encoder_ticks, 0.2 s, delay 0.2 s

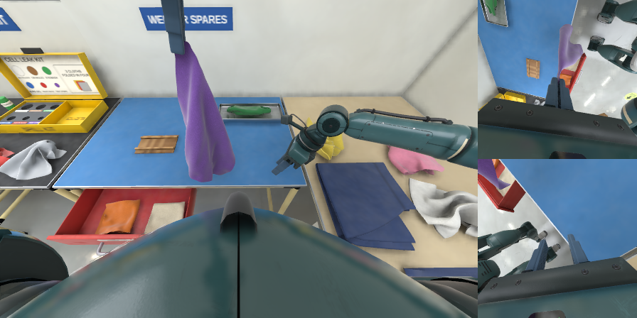R joints 76 54 -91 113 91 -60 -4, 410 -130 910, 1 43 -90, 86 -46 -21, 40. L joints 137 22 -101 90 124 -105 -25, 403 95 1253, 10 18 -98, -100 2 -9, 2. Torso joints 414. Base. Head 0 52. Camera 105 0 1335, 62 0 -78, 0 -100 0
2915,2662,1016,3337,3088,1362,2003,40,3605,2294,900,3071,3457,854,1760,2,414,0,0,2048,2047,2636

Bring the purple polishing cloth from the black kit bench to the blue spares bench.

2915,2661,1016,3336,3088,1362,2003,40,3605,2294,900,3071,3457,854,1760,3,414,18,0,2048,2048,2636
